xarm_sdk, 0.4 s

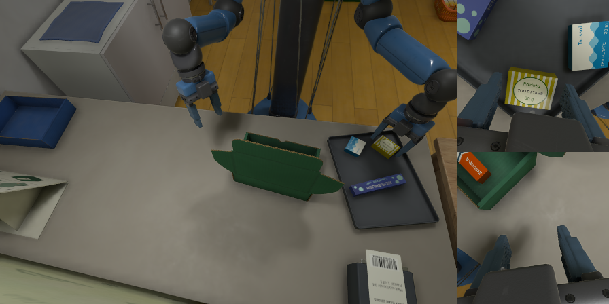R 492 -196 171, 27 23 -93, 79 -60 9, 60. L 396 341 42, 14 -11 -98, -60 -80 0, 75. Base. Camera 877 20 719, -45 -20 -87, -26 96 -9
right.set_servo_cartesian([492.4, -196.2, 171.1, 174.8, -20.3, 54.7])
right.set_gripper_position(545)
left.set_servo_cartesian([396.2, 341.5, 42.4, 179.7, -10.0, -37.0])
left.set_gripper_position(680)
base.move(0.0, 0.0, 0.0)

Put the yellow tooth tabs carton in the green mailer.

right.set_servo_cartesian([492.5, -196.1, 171.1, 174.7, -20.3, 54.7])
left.set_servo_cartesian([395.8, 341.2, 23.0, 179.8, -10.0, -37.0])
left.set_gripper_position(644)
